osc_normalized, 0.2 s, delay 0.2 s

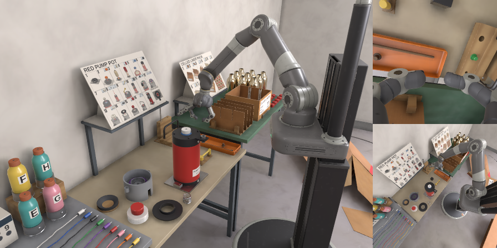R 544 -334 176, 16 -3 -99, 97 -16 16, 25, tips 0 -25 157, 30 124 157, 0 23 160, -30 125 157. Base. Camera 287 1308 930, 18 -89 -42, -98 -20 -1

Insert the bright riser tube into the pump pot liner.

[0.204, -0.048, 0.090, 0.046, -0.073, -0.353, 0.66, 0.000, 0.000, 0.000, 0.000, 0.000, 0.000, 0.000, 0.000, 0.000, 0.000, 0.000, 0.000, 0.000, 0.000, 0.000]
